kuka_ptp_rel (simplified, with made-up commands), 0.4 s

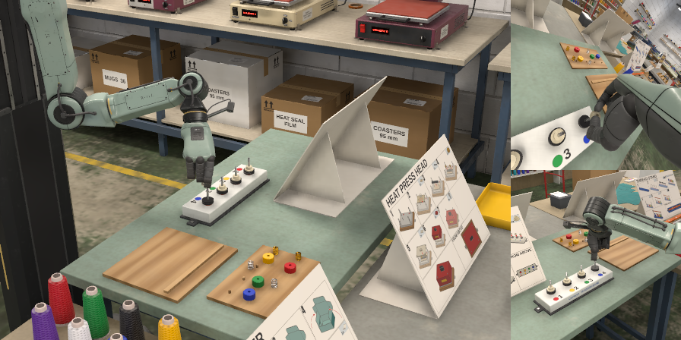R joints -35 -3 108 -37 -99 77, 465 125 94, 0 0 -100, 64 -77 0, 4, tips 22 38 128, 24 69 131, 8 54 76, -13 52 67. Torso joints 836. Base. Camera 1587 -1248 988, -52 74 -43, 82 57 -2

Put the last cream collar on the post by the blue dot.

PTP_REL {A1 0.16, A2 -0.05, A3 -2.05, A4 0.21, A5 1.78, A6 1.16}
GRIP(0.0)
